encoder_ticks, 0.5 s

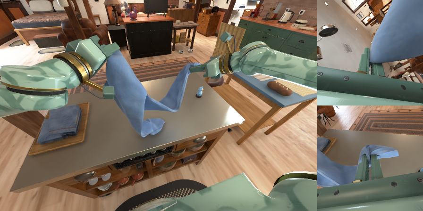R joints 81 83 -76 122 82 -40 32, 507 -307 1250, 78 40 -49, 45 -89 0, 7. L joints 89 38 -78 129 30 -65 -44, 489 -2 1372, 80 -61 -3, 44 62 -65, 5. Torso joints 453. Base. Head -17 46. Camera 110 -24 1498, 67 -21 -72, -29 -96 0
2974,2993,1188,3439,2984,1594,2411,7,3064,2475,1160,3517,2393,1311,1543,5,453,0,0,2048,1853,2569

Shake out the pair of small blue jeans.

2928,2957,1162,3420,2967,1581,2399,8,3240,2449,1114,3447,2507,1368,1318,0,453,0,0,2048,1853,2569
